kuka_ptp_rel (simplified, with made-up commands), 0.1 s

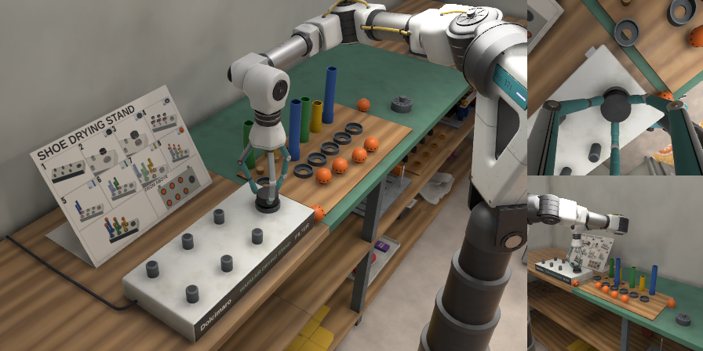R joints 64 66 -75 108 -103 84 67, 436 -284 923, 0 1 -100, -90 44 1, 47, tips 0 -28 199, 26 15 199, -27 16 199. Torso joints 440. Base. Camera 578 773 1742, -10 -80 -58, -99 12 1

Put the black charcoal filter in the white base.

PTP_REL {A1 -0.25, A2 -0.15, A3 -0.13, A4 -0.22, A5 -0.23, A6 -0.30, A7 -0.03}
GRIP(32.7)
